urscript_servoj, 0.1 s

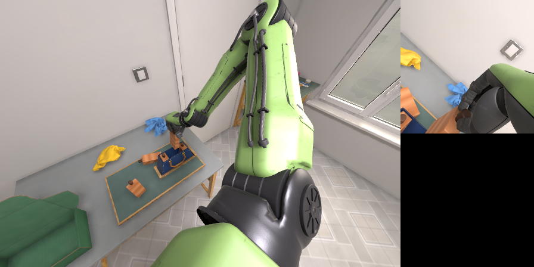R joints -42 128 130 -42 127, 484 -305 318, 21 -4 -98, 98 0 21, 9, tips 15 33 124, 24 58 125, 7 57 125, -10 43 56. Torso joints 842. Base. Head -49 49. Camera 102 -59 795, 44 -50 -75, -75 -66 0
servoj([-0.7390, 2.2336, 2.2662, -0.7315, 2.2088])
rq_move(230)
set_thumb([0.015, 0.033, 0.124])
set_index([0.024, 0.058, 0.125])
set_middle([0.007, 0.057, 0.125])
set_ring([-0.010, 0.043, 0.056])
set_torso([0.842])
set_base([0.000, 0.000, 0.0000])
set_head([-0.8501, 0.8505])

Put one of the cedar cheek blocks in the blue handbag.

servoj([-0.7391, 2.2350, 2.2662, -0.7328, 2.2058])
rq_move(255)
set_thumb([0.016, 0.048, 0.120])
set_index([0.022, 0.050, 0.122])
set_middle([0.006, 0.050, 0.122])
set_ring([-0.010, 0.042, 0.056])
set_base([0.000, 0.000, -0.0004])
